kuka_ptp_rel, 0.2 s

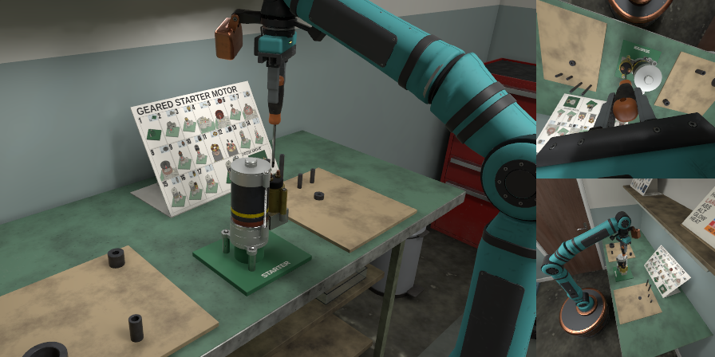R joints 6 -4 74 0 110 -25, 564 -57 377, 0 0 -100, -33 95 0, 31. Base. Camera 8 739 654, 52 -73 -44, -80 -59 4

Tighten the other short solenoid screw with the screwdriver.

PTP_REL {A1 0.19, A2 0.72, A3 -0.83, A4 0.22, A5 -0.03, A6 -17.35}
GRIP(21.6)
